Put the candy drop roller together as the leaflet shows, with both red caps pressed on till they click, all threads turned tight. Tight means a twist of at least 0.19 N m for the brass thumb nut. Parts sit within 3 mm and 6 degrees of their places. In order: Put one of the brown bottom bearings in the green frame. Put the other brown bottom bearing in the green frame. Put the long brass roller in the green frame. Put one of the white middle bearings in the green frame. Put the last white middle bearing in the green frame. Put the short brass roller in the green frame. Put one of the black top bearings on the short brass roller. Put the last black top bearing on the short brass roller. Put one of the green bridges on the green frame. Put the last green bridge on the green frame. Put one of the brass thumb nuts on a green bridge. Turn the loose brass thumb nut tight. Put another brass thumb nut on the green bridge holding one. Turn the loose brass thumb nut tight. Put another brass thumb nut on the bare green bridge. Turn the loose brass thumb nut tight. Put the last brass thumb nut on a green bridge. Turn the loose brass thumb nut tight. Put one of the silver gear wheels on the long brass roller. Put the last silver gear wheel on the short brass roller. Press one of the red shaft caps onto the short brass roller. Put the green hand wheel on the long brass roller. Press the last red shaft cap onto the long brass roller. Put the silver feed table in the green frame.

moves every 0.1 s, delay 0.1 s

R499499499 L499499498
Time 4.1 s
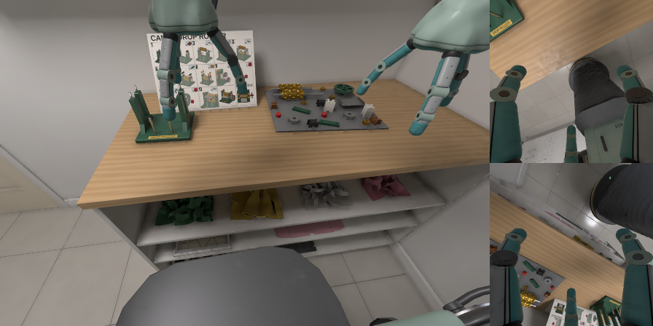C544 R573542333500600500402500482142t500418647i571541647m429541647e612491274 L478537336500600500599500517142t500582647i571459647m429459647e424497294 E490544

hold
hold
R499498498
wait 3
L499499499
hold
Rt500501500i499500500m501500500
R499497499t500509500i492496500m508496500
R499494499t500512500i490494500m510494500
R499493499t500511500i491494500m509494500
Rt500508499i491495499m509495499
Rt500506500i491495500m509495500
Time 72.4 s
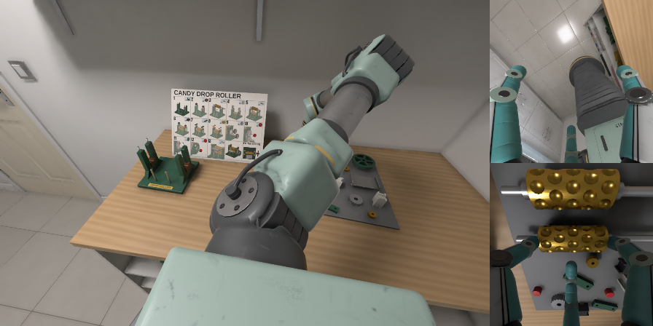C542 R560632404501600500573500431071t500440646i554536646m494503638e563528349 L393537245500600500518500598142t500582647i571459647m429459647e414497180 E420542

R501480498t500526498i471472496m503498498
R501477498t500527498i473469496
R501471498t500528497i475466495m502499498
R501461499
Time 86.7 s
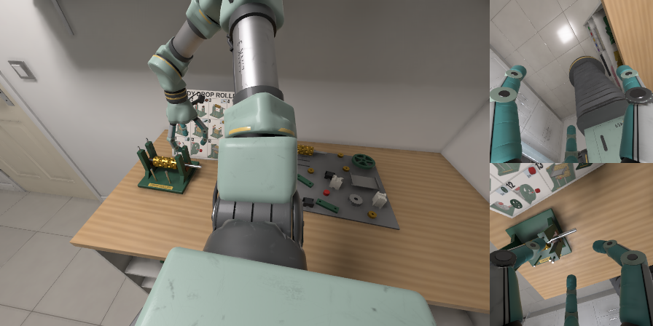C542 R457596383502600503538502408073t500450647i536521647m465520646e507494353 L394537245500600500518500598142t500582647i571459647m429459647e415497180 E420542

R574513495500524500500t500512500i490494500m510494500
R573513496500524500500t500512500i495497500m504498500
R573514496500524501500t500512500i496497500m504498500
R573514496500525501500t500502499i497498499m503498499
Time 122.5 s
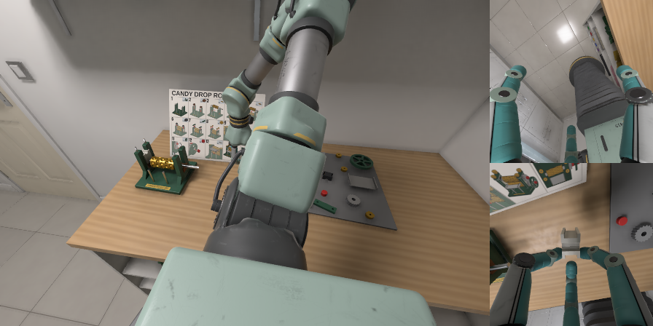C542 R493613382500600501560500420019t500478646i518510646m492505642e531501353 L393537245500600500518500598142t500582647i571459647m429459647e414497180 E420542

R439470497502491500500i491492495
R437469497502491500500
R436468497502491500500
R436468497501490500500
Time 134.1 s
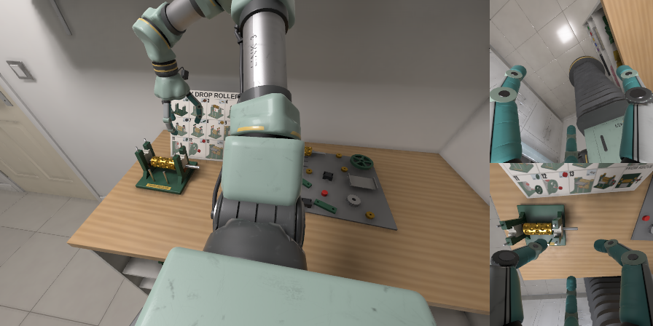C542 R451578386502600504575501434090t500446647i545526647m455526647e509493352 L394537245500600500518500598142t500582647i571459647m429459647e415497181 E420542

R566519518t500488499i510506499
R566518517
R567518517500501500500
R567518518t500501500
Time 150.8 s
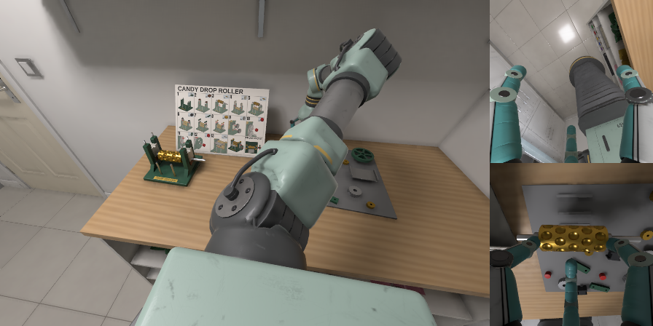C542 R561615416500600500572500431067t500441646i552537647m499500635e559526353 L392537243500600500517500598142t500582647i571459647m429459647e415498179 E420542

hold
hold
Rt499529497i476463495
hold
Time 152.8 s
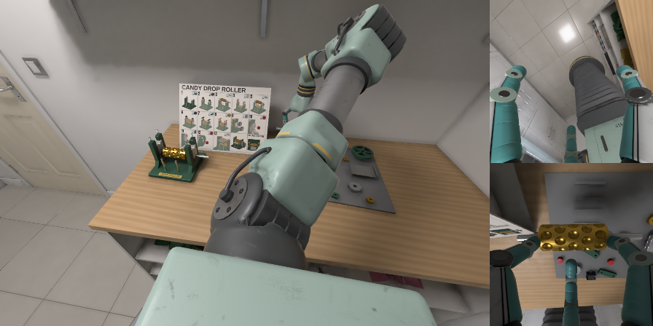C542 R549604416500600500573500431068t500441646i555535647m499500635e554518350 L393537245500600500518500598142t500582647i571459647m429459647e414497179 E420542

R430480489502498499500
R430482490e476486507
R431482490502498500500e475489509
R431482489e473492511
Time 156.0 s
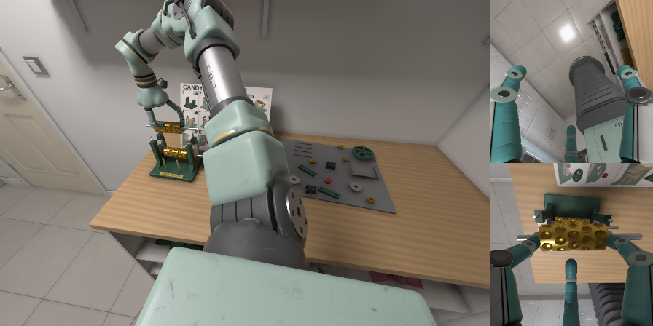C542 R426591400502600503579500439068t500441646i555535647m499500635e481510359 L394537245500600500518500598142t500582647i571459647m429459647e415497179 E420542

hold
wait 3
R502493497
hold
hold
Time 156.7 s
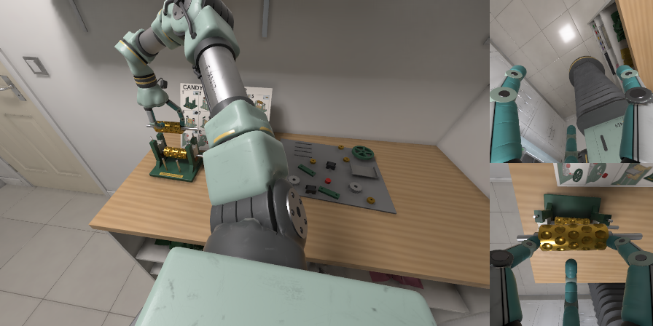C542 R426591400502600503579500439068t500441646i555535647m499500635e481510359 L394537245500600500518500598142t500582647i571459647m429459647e415497179 E420542

hold
R500502498502504500500
R500511497502507500500
R500521497502507500500
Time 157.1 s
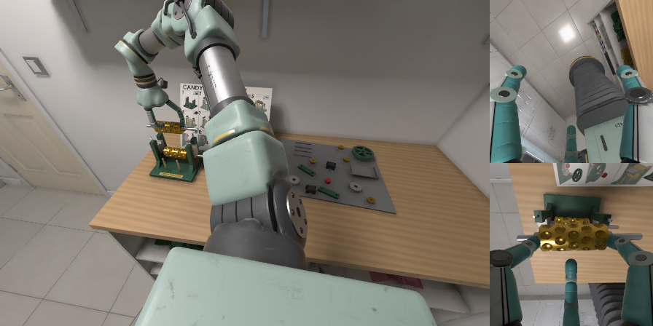C542 R426592400502600503578500438068t500441646i555535647m499500635e481510359 L394537245500600500518500598142t500582647i571459647m429459647e415497179 E420542

R501526497
R501526498
R501522498
R502513498
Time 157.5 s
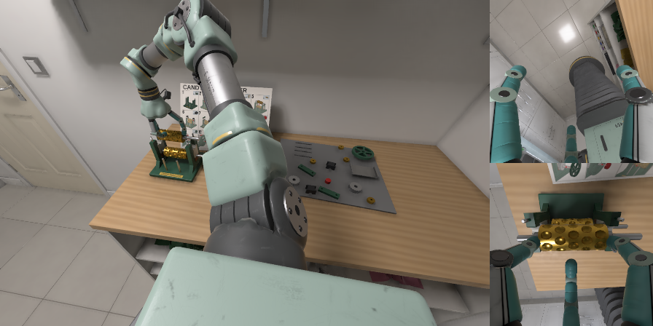C542 R425603400502600503575500434068t500441646i555535647m499500635e479515361 L394537245500600500518500598142t500582647i571459647m429459647e415497179 E420542

hold
hold
hold
R501493497502500499500
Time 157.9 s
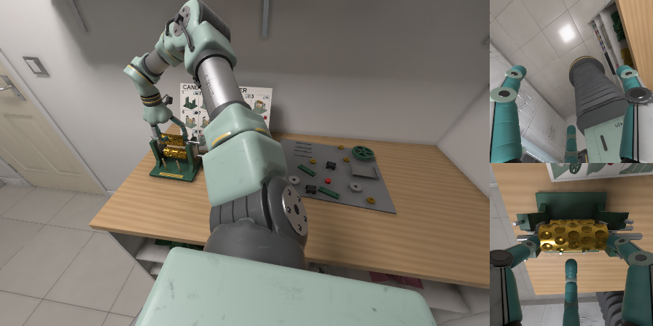C542 R425605400502600503575501434068t500441646i555535647m499500635e479516362 L394537245500600500518500598142t500582647i571459647m429459647e415497179 E420542

hold
R501493498
hold
hold
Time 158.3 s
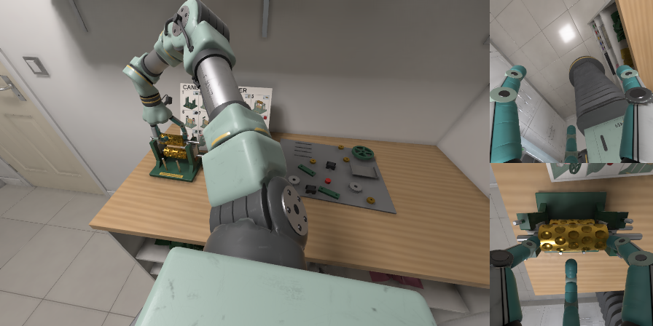C542 R425605400503600504575500434068t500441646i555535647m499500635e479516362 L394537245500600500518500598142t500582647i571459647m429459647e415497179 E420542

hold
R502498498501500497500
R502502498500500494500
R502505498500500494500
R501505498
R500502498
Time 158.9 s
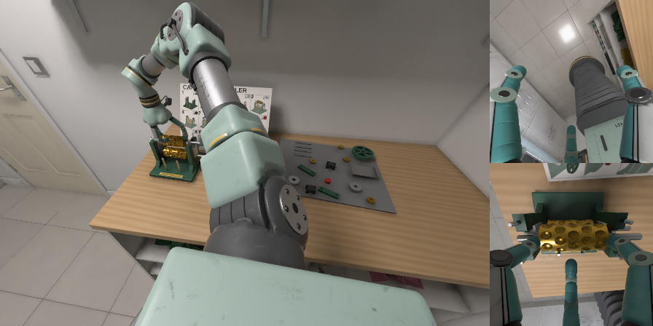C542 R426607400507600503575496434068t500441646i555535647m499500635e475518361 L394537245500600500518500598142t500582647i571459647m429459647e415497179 E420542

R500500499
R499496499
R498495499
R498494498502500501500
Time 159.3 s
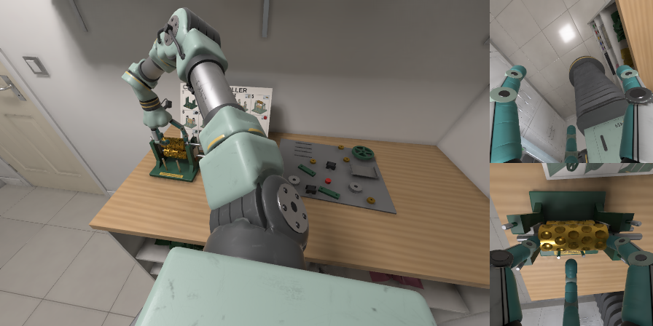C542 R425610400508600502575495434068t500441646i555535647m499500635e474519362 L394537245500600500518500598142t500582647i571459647m429459647e415497179 E420542

R499495498502500502500
R501495498503500504500
R503495498502500504500
R503495498502500504500
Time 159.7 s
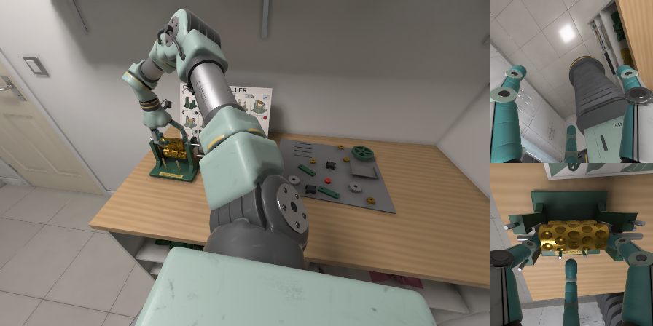C542 R425610400506600503575497434068t500441646i555535647m499500635e474520362 L394537245500600500518500598142t500582647i571459647m429459647e415497179 E420542

R504495497502500502500
R503496497
R503497497
hold
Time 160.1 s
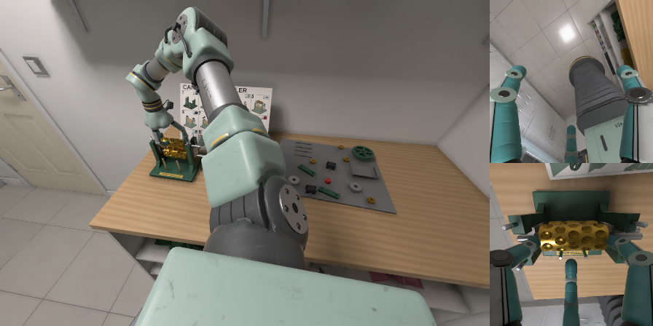C542 R425611400503600503575500434068t500441646i555535647m499500635e478519363 L394537245500600500518500598142t500582647i571459647m429459647e415497179 E420542

hold
hold
hold
hold
R502498498500500500500t499515500i485482500
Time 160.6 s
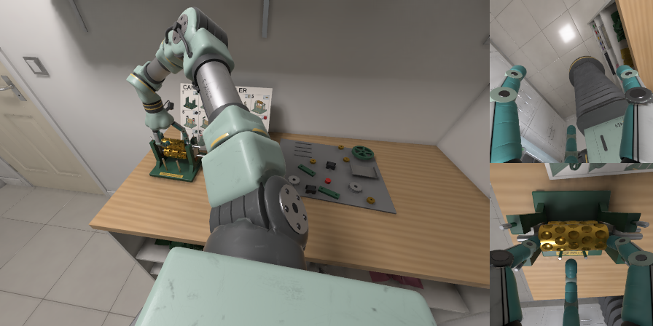C542 R425611400503600504575501434068t500441646i555535647m499500635e478519363 L394537245500600500518500598142t500582647i571459647m429459647e415497179 E420542

Rt500500501i500500501
Rt500498500i501501500m499501500
Rt500497500i502501500m497502501
Rt500497499i503501500m496502501
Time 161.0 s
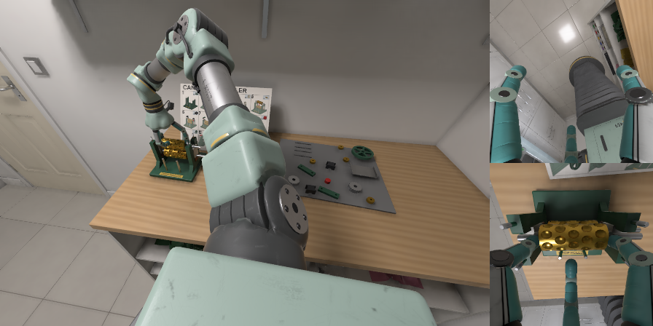C542 R425611400502600504575501434072t500438647i557537647m498501635e478520364 L394537245500600500518500598142t500582647i571459647m429459647e415497180 E420542

Rt500494500i507503500m486508506
Rt500486500i513505500m467519510
Rt500491500i511503500m458524510
Rt500496500m457525506
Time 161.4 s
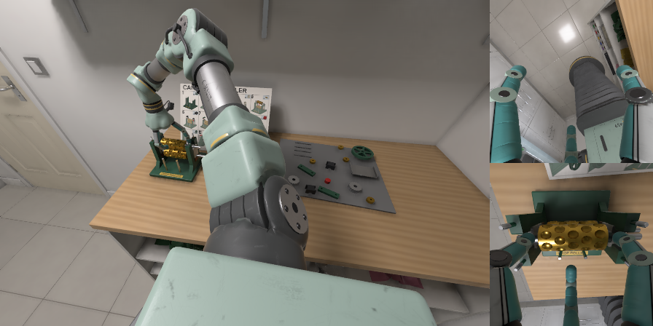C542 R425611400503600504575500434101t500429647i567541647m478513643e477520364 L394537245500600500518500598142t500582647i571459647m429459647e415497180 E420542

Rm471517501
Rt500499499i504499499m483510499
Rt500498499
Ri505499499m497502500
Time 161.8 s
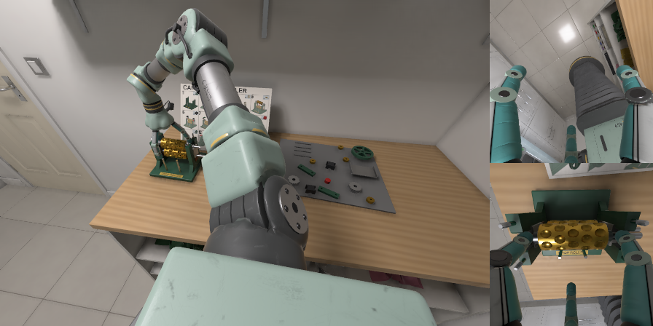C542 R425611400503600504575500434130t500428647i568542647m442533647e477520364 L394537246500600500518500598142t500582647i571459647m429459647e415497181 E420542

R501499498t500502500i501497499
R501495497i493493499
R501487497t500503500i492493499
R501478497t500502501i500499501m503498501
R501469498t500510502i494497504m512493502
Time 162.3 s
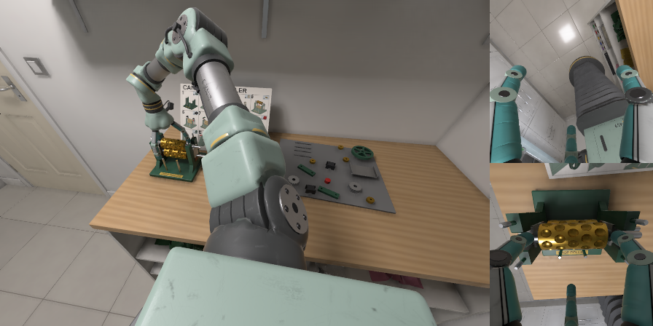C542 R425610400503600504575501434125t500430646i563536647m440535647e477519363 L394537246500600500518500598142t500582647i571459647m429459647e415497180 E420542

R502468498t500501500i498499499m499500500
R501469498t500502500i492496500m505497500
R501477498t500507500i485492500m511494500
Rt500497500i502501499m496503499
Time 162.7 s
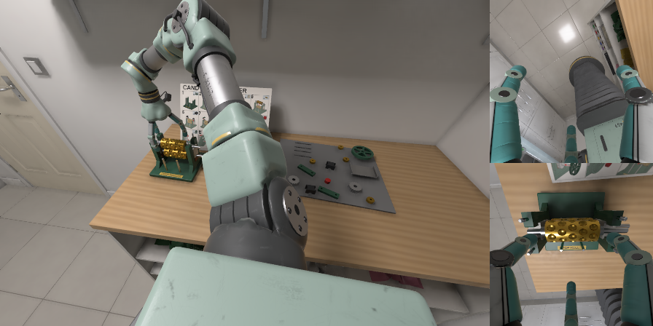C542 R425601400502600504575501434116t500434647i559534648m444532648e479514362 L394537245500600500518500598142t500582647i571459647m429459647e415497180 E420542

R501493499t500495499i505503498m492505499
hold
hold
hold
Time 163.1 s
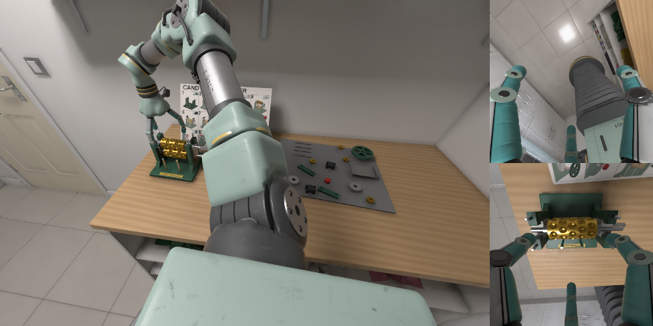C542 R425598400503600504575500434120t500431647i559534647m442534647e479513361 L394537245500600500518500598142t500582647i571459647m429459647e415497180 E420542

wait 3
R502499499
hold
hold
R505487498
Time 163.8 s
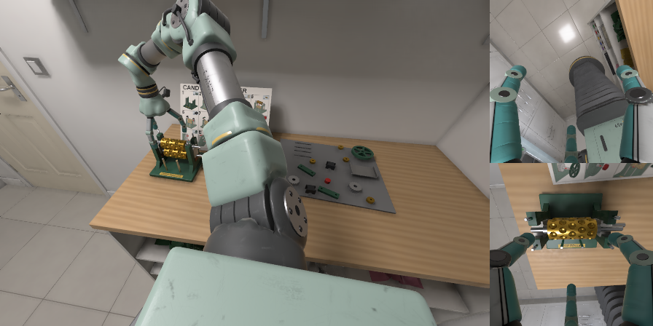C542 R425598400503600504575500434123t500431646i560535647m440534647e479513361 L394537245500600500518500598142t500582647i571459647m429459647e415497180 E420542

R510476498500499500500t500508500i496498500m503498500
R527472498499494499500t500515500i489494500m510494500
R546478498499489498500
R562491498498485497500t500507500i489494500m510494500
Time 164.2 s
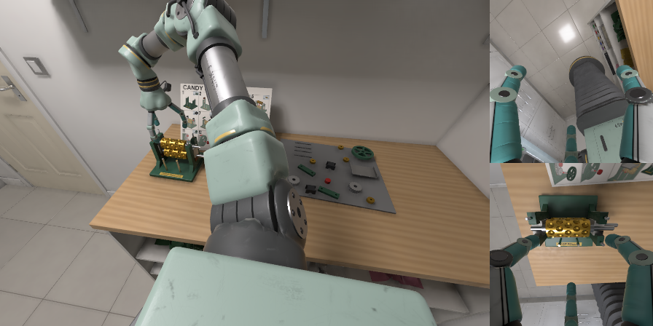C542 R429592400503600503577500436106t500441646i554531647m446531647e482510360 L394537245501600500518500598142t500582647i571459647m429459647e415497180 E420542

R569501499498484497500t500502500i489494500m510494500
R571508499497484497500t500502500i489494500m510494500
R571511499497484496500t500504500i490494500m510494500
R571511498497484496500t500507500i490494500m510494500
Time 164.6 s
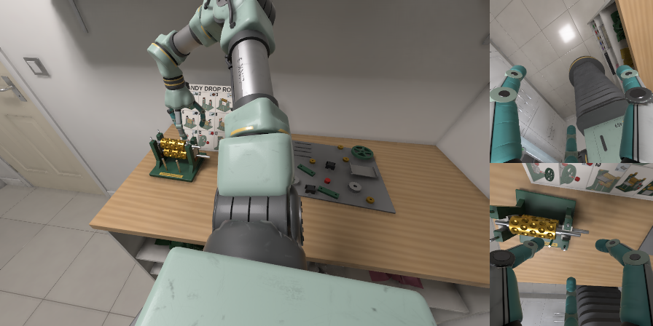C542 R450593400505600502587497450085t500446646i541524647m458524647e500507362 L394537245500600500518500598142t500582647i571459647m429459647e415497180 E420542

R571511498497484496500t500508500i490494500m511494500
R571511497497484497500t500512500i490494500m511494500
R571511498497483497500t500512500i490494500m511494500
R572511498497483497500t500512500i496497500m505497500
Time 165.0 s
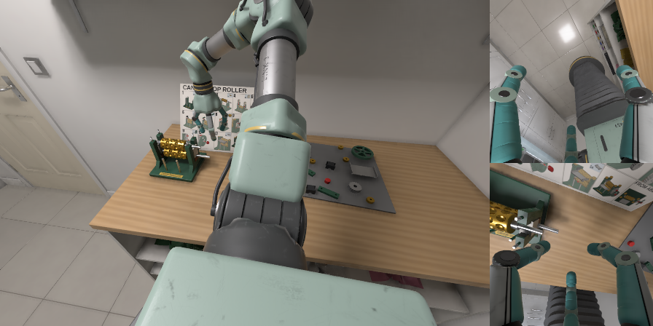C542 R473597400508600500594492467059t500457647i530518647m470517647e517506361 L394537245501600500518500598142t500582647i571459647m429459647e415497180 E420542

R571511498497484497500t500512500i496497500m505497500
R571511498497484497500t500502500i497498499m504498499
R570511498497484497500t500505498i488494496m512493496
R571510498497484497500t500502500i499500500m501499500
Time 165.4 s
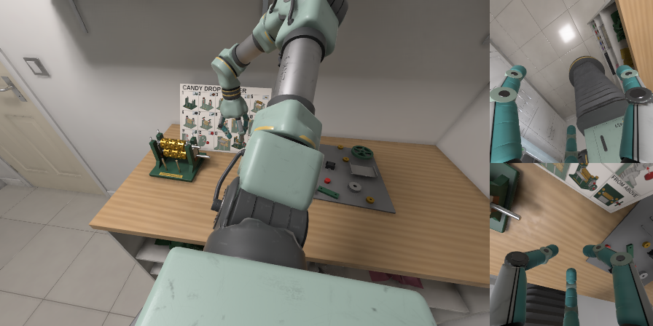C542 R495601400511599498598489485043t500468647i525514646m476514646e529505357 L394537245500600500518500598142t500582647i571459647m429459647e415497180 E420542

R571510498497484497500t500508498i494497498m506496497
R571510499496484497500t500500501i504502502m495503502
R571511499496484498500t500501500i498499500m501500500
R571511499496484498500t500499501i504502502m495503502
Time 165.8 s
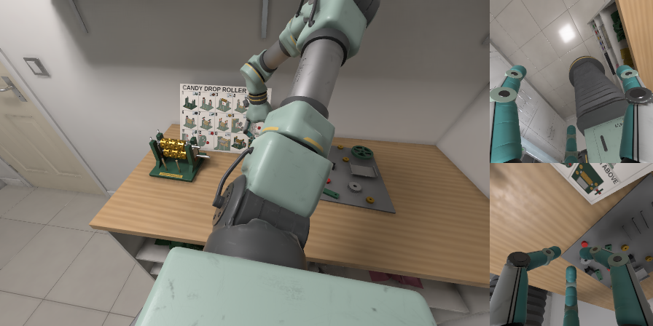C542 R518605400514599497599486504034t500472646i521512645m480511645e539505353 L393537245500600500518500598142t500582647i571459647m429459647e414497180 E420542

R571511499496484498500t500501501
R571511498496484498500
R571510498496484498500
R571510498496484498500
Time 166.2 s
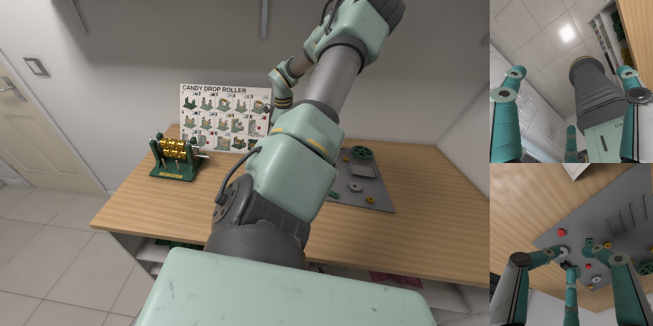C542 R541609400516599495596485522038t500473647i523514647m477513646e548508349 L393537245500600500518500598142t500582647i571459647m429459647e414497180 E420542

R571511498496484498500
R570511498496484498500
R570511499496484498500
R570511499495484498500
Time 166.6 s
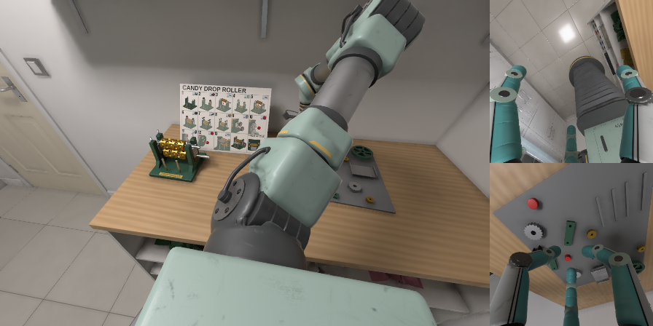C542 R563613400519598493591485539039t500473647i524514647m476514647e556512347 L393537245500600500518500598142t500582647i571459647m429459647e414497181 E420542

R571511499495483498500
R570513498494483498500
R567515498495482498500
R553519498496487498500
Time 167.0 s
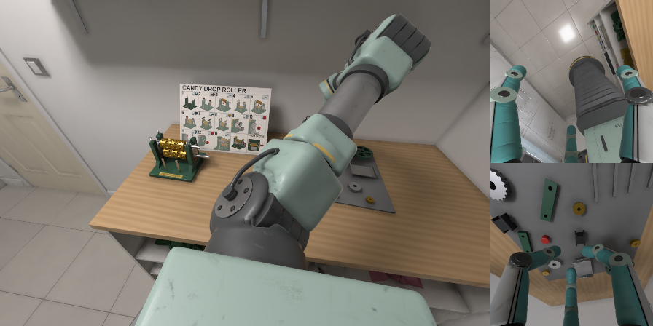C542 R586617400522597491582487556039t500473647i524514647m476514647e563520346 L393537245500600500518500598142t500582647i571459647m429459647e414497181 E420542

R538521498498492499500
R520516499
R509509499
R503502499
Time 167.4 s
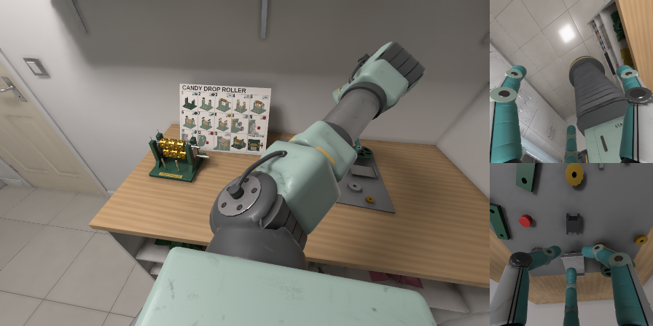C542 R598623400523597491576488564039t500473647i524514647m476514647e566530346 L393537245500600500518500598142t500582647i571459647m429459647e414497180 E420542

hold
hold
hold
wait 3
R500499499
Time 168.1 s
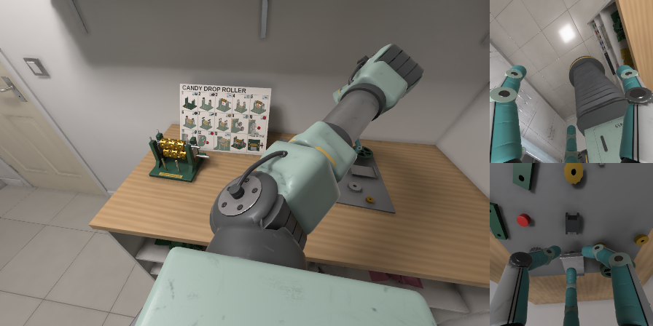C542 R598624400524597491576487564039t500473647i524514647m476514647e567531347 L393537245500600500518500598142t500582647i571459647m429459647e414497181 E420542

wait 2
R500510500500501500500
R499520501500502500500
R499528501
R500528501500502500500e501526506
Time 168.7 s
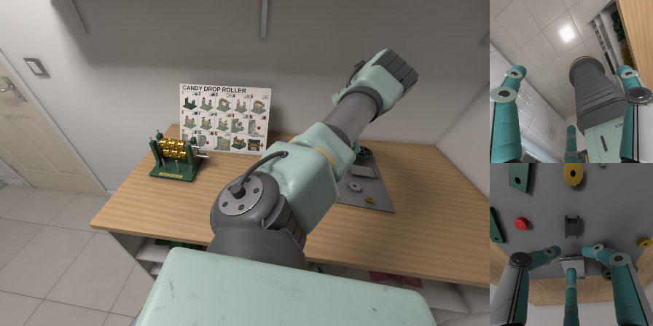C542 R598628400524597490577487563039t500473647i524514647m476514647e567533348 L393537245500600500518500598142t500582647i571459647m429459647e414497181 E420542

R500526500
R501522499
R501514498
R501507498
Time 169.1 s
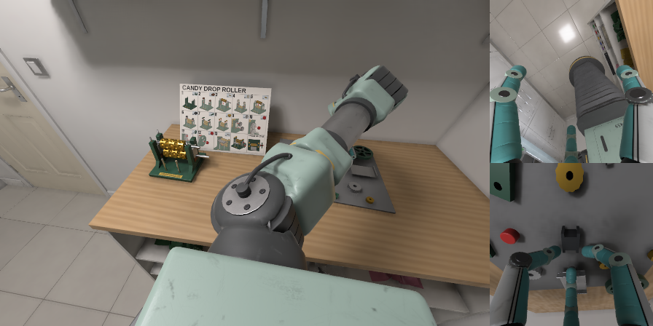C542 R597636401524597490578488562039t500473647i524514647m476514647e567541349 L393537245500600500518500598142t500582647i571459647m429459647e414497180 E420542

hold
Rt500505500i496498500m504498500
Rt500506500i495497500
Rt500506500m504498500
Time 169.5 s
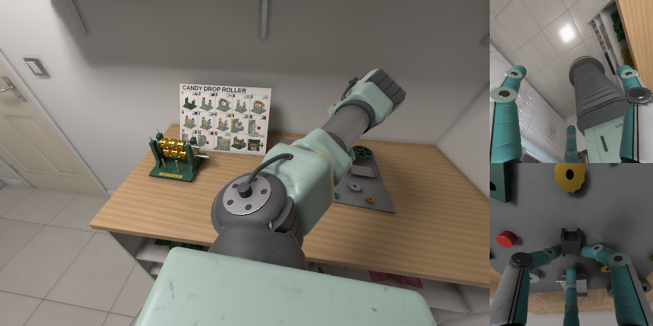C542 R598638401524597490578487562035t500475647i522513647m478513647e567542349 L393537245500600500518500598142t500582647i571459647m429459647e414497181 E420542

Rt500505500i495497500m504498500
Rt500502499i498499499m501499499
Rt500504498i495496497m504498498
hold
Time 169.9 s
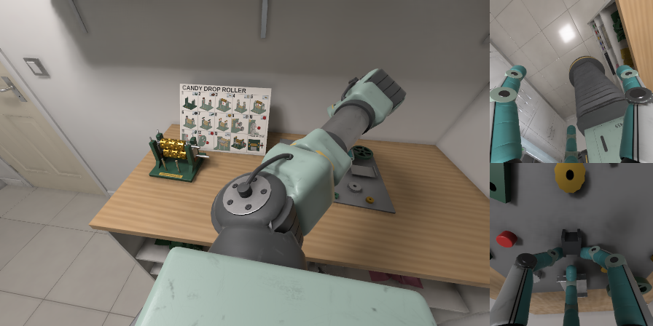C542 R597638401524597490578487562028t500479647i519512647m481511646e567542349 L393537245500600500518500598142t500582647i571459647m429459647e414497181 E420542

Rt500505499i494495498m504498499
Rt500505498i495495498
Ri496495498
hold
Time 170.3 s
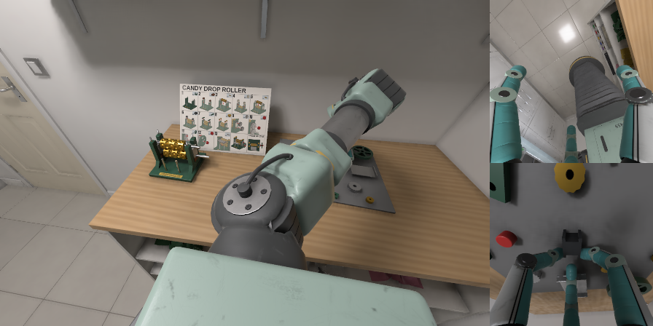C542 R598638401524597490578487562024t500479647i518512647m485509645e567542349 L393537245500600500518500598142t500582647i571459647m429459647e414497181 E420542

hold
R500494499
R500490499
R500483499
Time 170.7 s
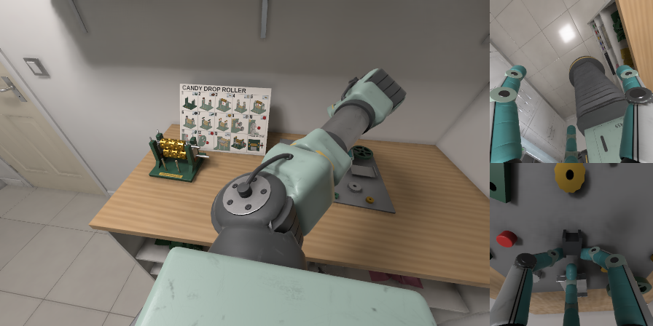C542 R597637401524597490578487562023t500480646i518512647m486508645e567542349 L393537245500600500518500598142t500582647i571459647m429459647e414497180 E420542

R501478498
R501470498
R501463498
R501462499
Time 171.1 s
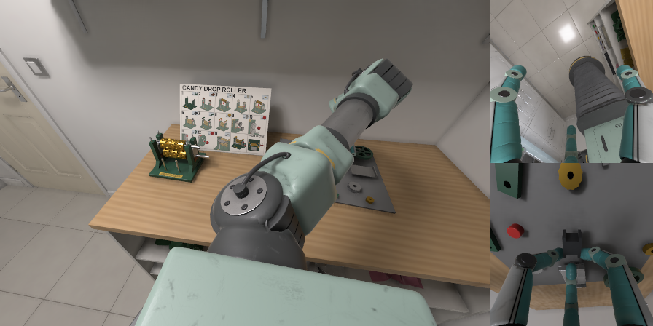C542 R597630400524597490577487562023t500480646i518512647m486508645e567537348 L393537245500600500518500598142t500582647i571459647m429459647e414497180 E420542

R500466499
R500478499
Rt500504499i496493498
hold
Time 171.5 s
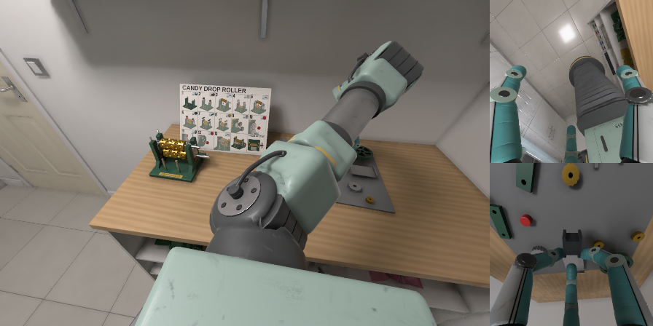C542 R597620401524597490578487562023t500480646i518512647m486508645e566530347 L393537245500600500518500598142t500582647i571459647m429459647e414497181 E420542

R501498499
hold
hold
B504500500
B514501500
